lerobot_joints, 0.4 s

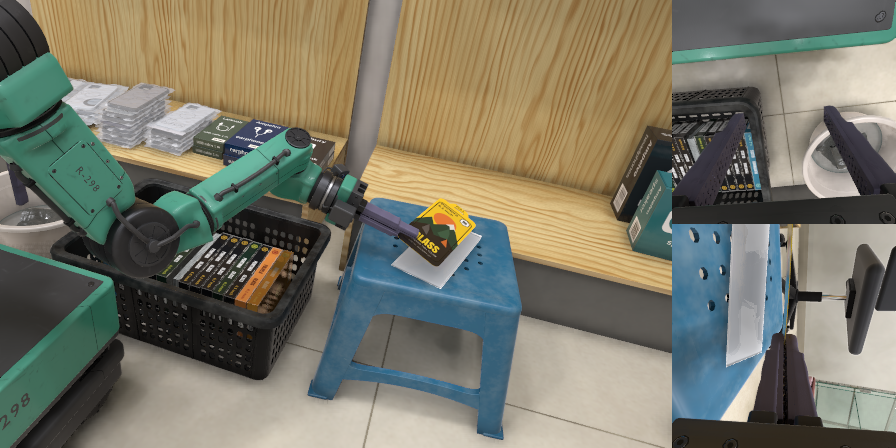R joints 12 18 22 84 124 70 -13, 431 -607 319, 4 -96 -27, -10 -27 96, 1. L joints 49 44 -84 144 54 -99 95, 277 62 296, 0 0 -100, 0 100 0, 80. Torso joints 202. Camera -315 -632 796, 82 17 -55, 28 -95 12
{"right_j1.pos": 11.6, "right_j2.pos": 18.4, "right_j3.pos": 21.5, "right_j4.pos": 84.5, "right_j5.pos": 124.1, "right_j6.pos": 69.8, "right_j7.pos": -13.1, "right_grip.pos": 1, "left_j1.pos": 48.5, "left_j2.pos": 44.0, "left_j3.pos": -83.6, "left_j4.pos": 143.7, "left_j5.pos": 53.7, "left_j6.pos": -99.4, "left_j7.pos": 94.9, "left_grip.pos": 100, "t1.pos": 202.2}

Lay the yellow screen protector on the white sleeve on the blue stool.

{"right_j1.pos": 14.5, "right_j2.pos": 19.3, "right_j3.pos": 21.4, "right_j4.pos": 74.6, "right_j5.pos": 121.9, "right_j6.pos": 65.3, "right_j7.pos": -7.3, "right_grip.pos": 0, "left_j1.pos": 48.5, "left_j2.pos": 44.0, "left_j3.pos": -83.6, "left_j4.pos": 143.7, "left_j5.pos": 53.7, "left_j6.pos": -99.4, "left_j7.pos": 94.9, "left_grip.pos": 100, "t1.pos": 202.2}
